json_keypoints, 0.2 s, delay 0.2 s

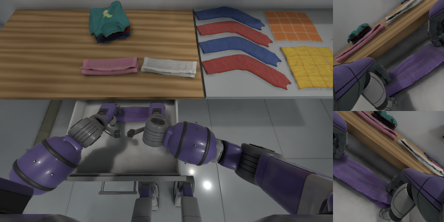R 381 50 682, 7 0 -100, 100 0 7, 42, tips 15 19 124, 21 78 125, 4 75 125, -13 75 122. L 380 226 681, 8 0 -100, -100 0 -8, 39, tips 15 -20 124, 21 -74 125, 4 -74 125, -12 -74 122. Base. Head 0 66. Camera 154 0 1263, 41 0 -91, 0 -100 0
{"right": {"points": [372.1, 49.4, 801.9, 349.9, 49.4, 680.0, 411.8, 49.6, 684.5], "thumb": [15.3, 19.1, 124.3], "index": [21.1, 77.6, 125.0], "middle": [3.7, 74.7, 125.1], "ring": [-12.9, 75.1, 122.0]}, "left": {"points": [370.5, 225.2, 800.7, 350.1, 225.7, 678.9, 409.0, 225.8, 683.3], "thumb": [14.6, -19.9, 124.4], "index": [20.9, -73.7, 125.1], "middle": [4.1, -74.0, 124.9], "ring": [-12.5, -74.5, 121.7]}, "base": [0.0, 0.0, 0.000], "head": [0.001, 1.150]}

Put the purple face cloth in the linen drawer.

{"right": {"points": [369.1, 49.4, 808.2, 348.5, 49.5, 686.4, 407.3, 49.6, 690.7], "thumb": [15.4, 20.1, 124.3], "index": [21.0, 76.1, 125.2], "middle": [4.7, 75.3, 125.0], "ring": [-12.8, 74.9, 121.0]}, "left": {"points": [367.4, 225.2, 808.0, 345.9, 225.6, 686.1, 407.0, 225.8, 690.7], "thumb": [14.8, -19.4, 124.4], "index": [20.9, -74.1, 125.1], "middle": [4.1, -75.2, 125.9], "ring": [-12.5, -75.6, 121.7]}, "base": [0.1, 0.0, 0.000]}
